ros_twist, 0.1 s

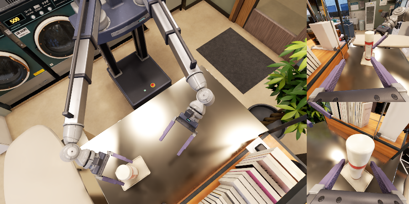R 852 -474 139, 65 46 -60, 57 -82 0, 80. L 881 -259 196, 24 -90 -37, -97 -26 0, 80. Camera 961 -337 909, -36 17 -92, 57 82 -7

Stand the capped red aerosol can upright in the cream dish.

right_twist: {linear: {x: -0.125, y: -0.085, z: 0.019}, angular: {x: 0.02, y: -0.13, z: -0.01}}
right_gripper: {position: 0.080}
left_twist: {linear: {x: 0.000, y: 0.001, z: 0.000}, angular: {x: 0.00, y: 0.00, z: 0.00}}
left_gripper: {position: 0.080}
